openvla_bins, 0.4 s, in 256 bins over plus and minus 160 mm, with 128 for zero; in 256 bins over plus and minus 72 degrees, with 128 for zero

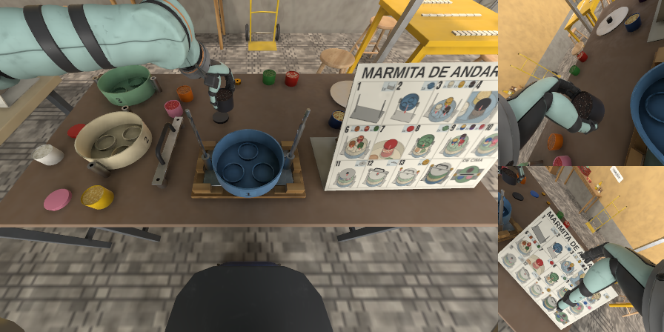R 410 -105 177, 0 51 86, -17 -85 51, 81, tips 13 -10 103, 18 89 104, 3 90 105. L -69 -179 442, 0 50 87, -50 75 -43, 48, tips 12 -9 105, 18 -70 105, 4 -69 105. Base. Head 0 43. Camera 437, 0 -51 -86

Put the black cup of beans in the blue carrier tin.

128 128 128 128 128 128 255 128 128 128 128 128 128 128 128 128 172 183 97 127 136 141 104 129 128 128 128 128 128 128 128 128 128 128 128 128 128
